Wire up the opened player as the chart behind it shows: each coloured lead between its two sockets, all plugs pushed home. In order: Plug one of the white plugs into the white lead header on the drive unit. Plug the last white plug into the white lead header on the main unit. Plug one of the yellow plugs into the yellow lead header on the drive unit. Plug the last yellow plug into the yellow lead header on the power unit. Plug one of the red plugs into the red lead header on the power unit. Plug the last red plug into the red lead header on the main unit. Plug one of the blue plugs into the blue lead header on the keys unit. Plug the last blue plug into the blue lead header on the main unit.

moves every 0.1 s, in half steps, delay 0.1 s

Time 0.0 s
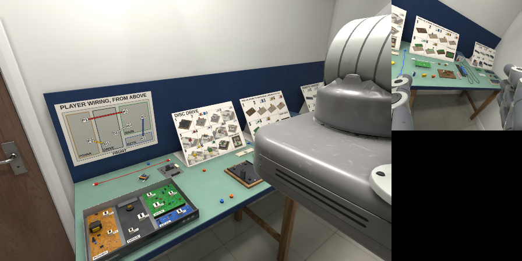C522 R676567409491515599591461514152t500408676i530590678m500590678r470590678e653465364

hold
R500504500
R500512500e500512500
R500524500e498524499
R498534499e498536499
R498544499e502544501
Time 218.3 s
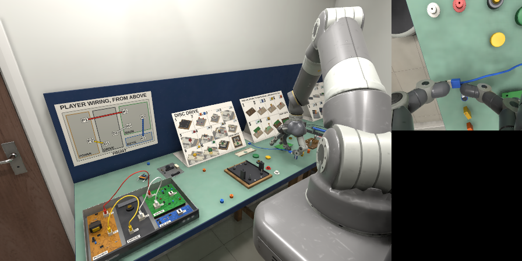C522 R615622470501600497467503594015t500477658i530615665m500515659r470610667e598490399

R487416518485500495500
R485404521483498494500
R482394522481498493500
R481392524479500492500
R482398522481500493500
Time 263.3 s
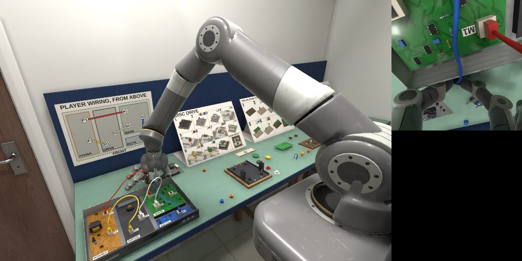C522 R447634430486596525403492479010t500481676i530618663m500515678r470618662e516495382

Ri500492505r500492505
Ri500492505r500492505
Ri500492505r500492505
Ri500492505r500492505
R500498500t500508497i500493504m500489496r500492504
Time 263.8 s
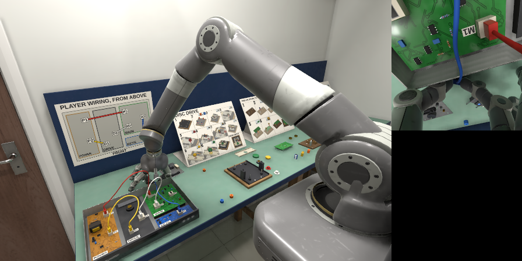C522 R447634430486596525403492479010t500482676i530606671m500515678r470606671e516495382

R500486500500500500500t500514494i500498501m500479491r500497501
R502472501t500520491i500499500m500470485r500498501
R503460504494500499500t500515494i500498501m500477490r500497501
R502456505487498498500t500508497i500496502m500486494r500495502
R503464508486498497500t500509497i500495502m500484494
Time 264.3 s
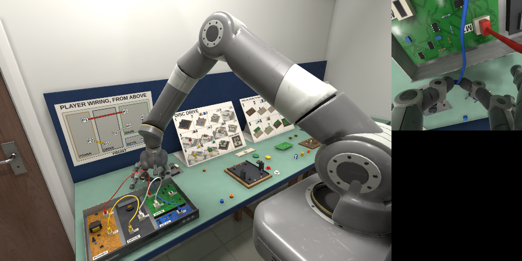C522 R447628430487596523403492479008t500483675i530600674m500515678r470599674e520492382

R502472505488500496500t500511496i500497501m500481492
R502484501t500513495i500498501m500478490
Rt500512495i500499500m500480491r500499501
Rt500508497i500498501m500486494
Ri500499500
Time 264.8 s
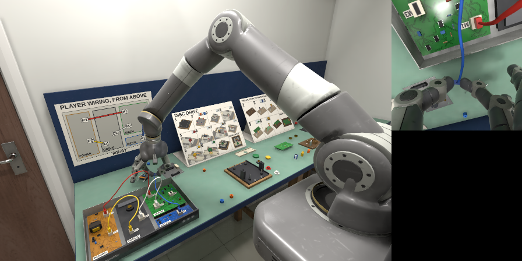C522 R448622430488598516403492479008t500483675i530594676m500515678r470595676e524492386

R502498501497500501500t500507497
R505482503489504499500t500506498m500487495
R512466504479510496500i500501500m500488495
R518450500470516498500
R522442496464524500500t500508497m500486494
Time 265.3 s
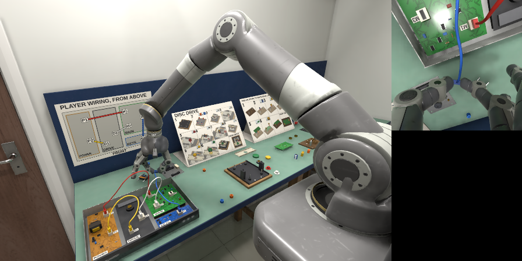C522 R450617430490599506402491485009t500483675i530594676m500515678r470594677e528492389

R527444491467532504500t500509496m500484493
R529454483470536505500t500511496m500483493r500501500
R530458481470540505500m500481492
R530460479470540505500t500512495m500479491
R531466478473540504500
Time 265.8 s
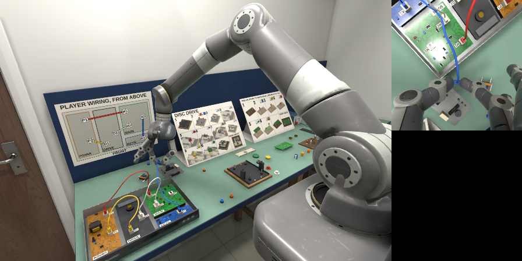C522 R457604426483597482403487520008t500483675i530595676m500515678r470595677e539488393

R531472473473540504500
R528478467477542506500m500480491
R528488462480542508500
R529494456484540510500
R528502454486540511500
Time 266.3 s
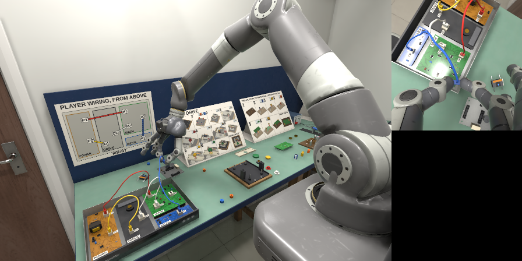C522 R464598417468590472419489558008t500483675i530595676m500515678r470595677e552480391

R524520456488538510500t500510496m500482492
R522538462488532510500t500509497m500484493
R513560475492520507500t500510496m500482492
R506574492496508503500t500512495m500480491
R501570498t500511496m500482492
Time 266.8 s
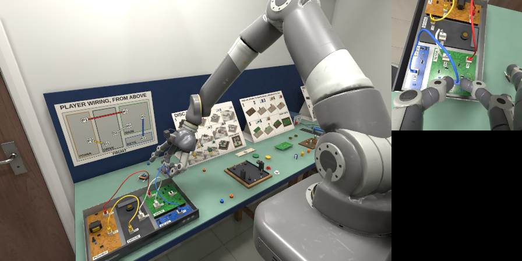C522 R469608408453585475440490579008t500483675i530595676m500515678r470595677e562478390

R500558500t500512495m500480491
R501546498500500500500
R500538500r500500499
R499522502t500510496m500483492
Rt500506498i500499500m500489496r500499500
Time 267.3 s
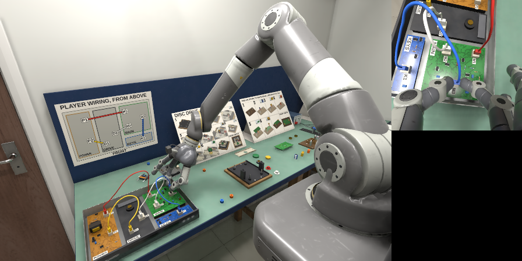C522 R469622408453585474440491579008t500483675i530595676m500515678r470594676e560487399

R503498499t500504499m500491497
hold
Ri500501500
Rt500505498
R499504502498500499500
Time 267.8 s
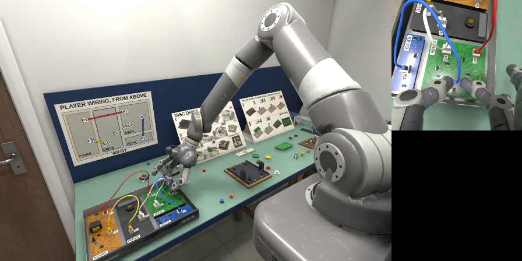C522 R469622408453585474440491579010t500482676i530594676m500515678r470594677e560488399

R499512502496502496500
R499516502495502493500
R498510499
R500506500
R502508501
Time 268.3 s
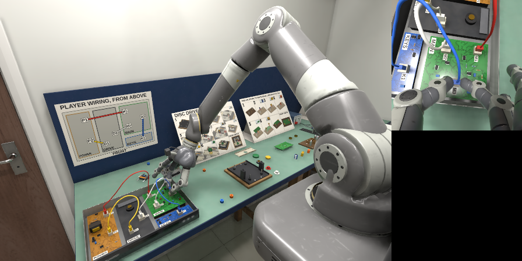C522 R469624408456585472440495580010t500482676i530595677m500515678r470594677e557489400

R500508500
R498506499
R500506500t500506498m500489496r500501500
R500510500t500507498m500487495
Rt500508497m500485494
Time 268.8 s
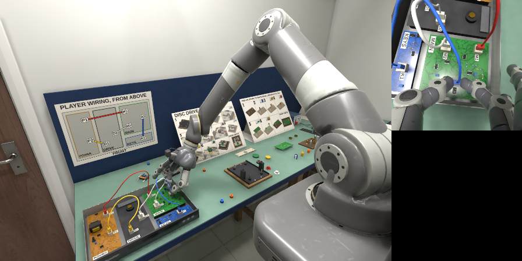C522 R469626408456585472440495580009t500483675i530595677m500515678r470595676e557490401

Rt500509497m500483493
Rt500511496m500482492
Rt500512495m500480491
hold
R498508499r500499500
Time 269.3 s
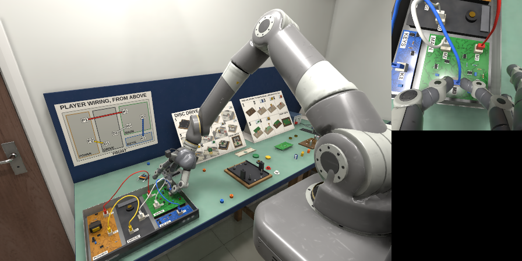C522 R469626408456585472440495580008t500483675i530595677m500515678r470595676e557491401

R498510499
R500512500
R500516500
hold
R500510500
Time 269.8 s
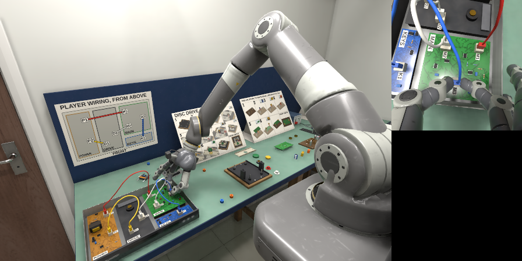C522 R469627408456585472440495580008t500483675i530595677m500514677r470595676e557492402

hold
hold
R500502500
R499496502
hold
hold
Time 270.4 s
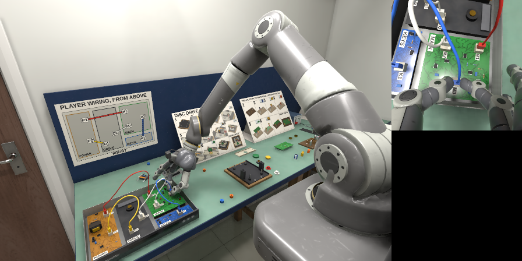C522 R469627408456585472440495580008t500483675i530595677m500514677r470595676e557491402

R500500500t500511496m500482492
R500502500t500509497m500485494
Rt500503499m500495498
Rt500499500m500501500r500500501
Rt500498500m500502500r500501500
Rt500497500m500503500r500499500
Rt500496500m500504500r500499500
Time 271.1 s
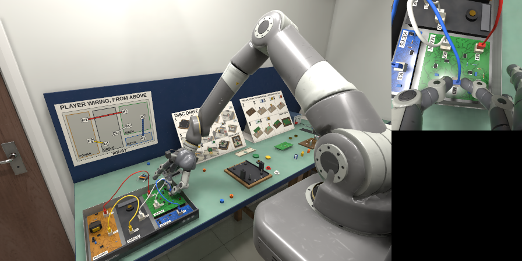C522 R469627408456585473440495580012t500481676i530595677m500516678r470596676e557491402

hold
R500500500
hold
hold
R500498500t500499500i500507497m500502500r500507497
R504482502t500498500i500517491m500503500r500516491
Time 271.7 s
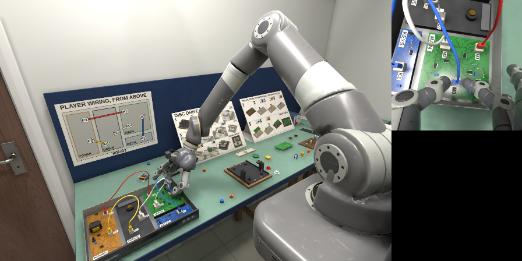C522 R469627408456585472440495580020t500477676i530595676m500520678r470596676e556492402

R508464506t500496500i500521487m500505500r500519489
R520448514t500495500i500519487m500505500r500516489
R529444521i500512491r500513490
R529450523t500495500i500508493m500505500r500509492
R520462519i500505496r500506495
